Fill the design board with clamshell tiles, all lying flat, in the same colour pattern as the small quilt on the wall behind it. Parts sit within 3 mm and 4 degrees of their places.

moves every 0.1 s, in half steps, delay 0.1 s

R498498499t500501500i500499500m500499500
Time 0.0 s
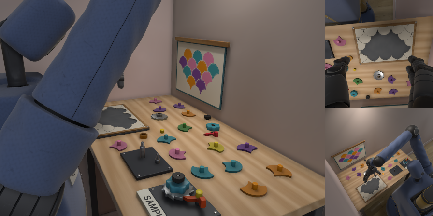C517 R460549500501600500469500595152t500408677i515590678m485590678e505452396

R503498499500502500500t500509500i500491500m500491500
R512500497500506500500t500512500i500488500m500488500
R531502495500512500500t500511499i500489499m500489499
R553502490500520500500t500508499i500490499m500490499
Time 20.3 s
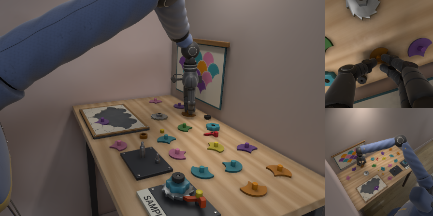C517 R536589526506600503499497600006t500485676i515515678m485512677e500471421

R496490500m500498500
R496478500500496500500
R487456499500484500500i500496499
R473440496500470500500t500503499e477458492
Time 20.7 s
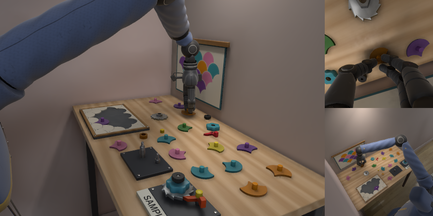C517 R535584526506600503493497600005t500485676i515514678m485511677e499468420

R446440493500454500500e471446482
R422452488500440500500
R407468486500432500500
R403480486500432500500
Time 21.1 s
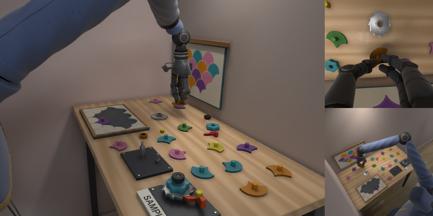C517 R520574524505600506452497588005t500485676i515514678m485511677e493456413

R401490485500432500500e479466479
R399496484500432500500e476466485
R399498486499432502500e479472488
R399498486499432502500e480476491
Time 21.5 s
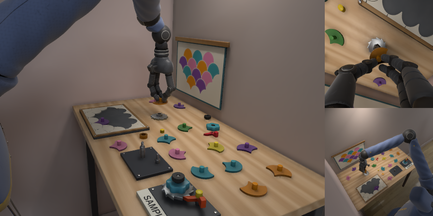C517 R498573521502600507415498552005t500485676i515514678m485511677e487447409

R401498485499432502500e478476494
R400498487499432502500e477476498
R400498487499432502500e476478500
R400498487499434502500e474478503
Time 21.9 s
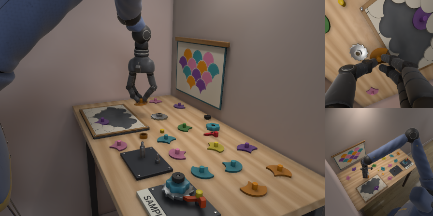C517 R476573517498600507400498502005t500485676i515514678m485511677e480441408

R401498485499434502500e473478505
R400498487499432502500t500502500e472478509
R400500487501432503500e470480512
R402504487502434501500e470480517
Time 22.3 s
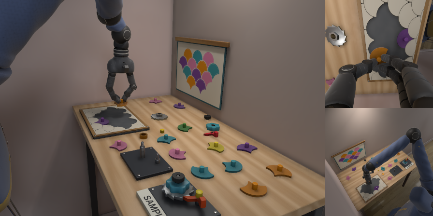C517 R454573514495600505412498452005t500485676i515514678m485511677e472435410

R402514487500434500500i500497499e471486524
R408522488499434502500t500501499m500501500e472492531
R435534492499448502500i500498499e485502533
R467540496499466502500e499512530
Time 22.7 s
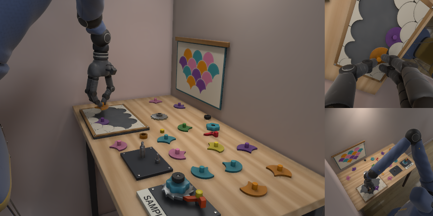C517 R436578511494600502444498417005t500485676i515514678m485511677e465432416

R486532498499484502500t500501500e508514521
R496516500t500502499i500496499m500499500
Rt500503499
hold
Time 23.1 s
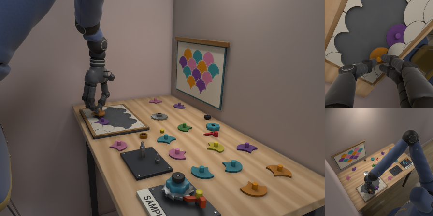C517 R434583511493600501450497413005t500485676i515514678m485511677e466434419

hold
R507500499500504500500
R513504495501508498500t500502500i500497499
R510506493t500501500m500501500
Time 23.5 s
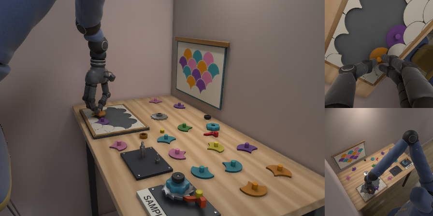C517 R436584510494600501447498415005t500485676i515514678m485510677e467434418

R501504498
R497506501i500498499
R497510501
R492508498t500500499
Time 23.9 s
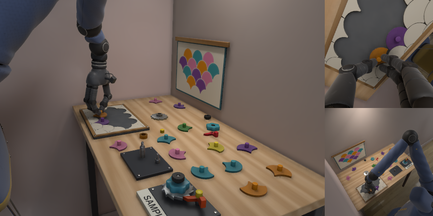C517 R437586510494600502447498415006t500485677i515514678m485511677e468435419

R488506497m500501501
R489502495500498500500
R491502496500496500500t500503499i500497499m500499500
R494500499
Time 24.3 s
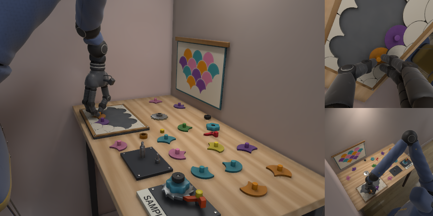C517 R435587509494600502448498414007t500484676i515514678m485512678e468435419

hold
R497500501
hold
Rt500502500
R497498501500496500500t500501500i500499500
R497498501500492500500t500499500i500501500m500501500
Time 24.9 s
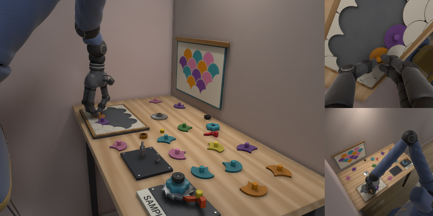C517 R435587509494600501449498414005t500485676i515514678m485511678e468435420

R497498501500492500500t500498500i500502500m500503500
Rt500496500i500504500m500504500
R498490499500504500500t500495500i500505500m500505500e498496495
R499480497500512500500e498492486
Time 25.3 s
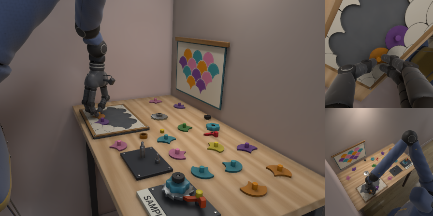C517 R435586509494600501452498412011t500482676i515517678m485514678e467435419

R504464486500520500500t500498500i500502500m500505500e503488466
R513454473501532498500i500501500e507484446
R526460455499548497500e518488433
R533476438498560499500m500502500e527496429
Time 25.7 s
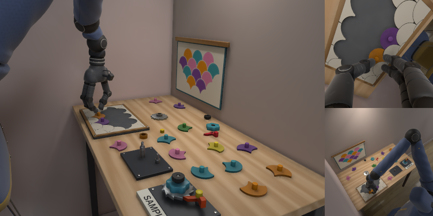C517 R438578503495600503431499428018t500479676i515520678m485519678e469431408

R536486433498564499500
R537492431496566498500
R537496431496566498500e521504435
R536496433496564498500
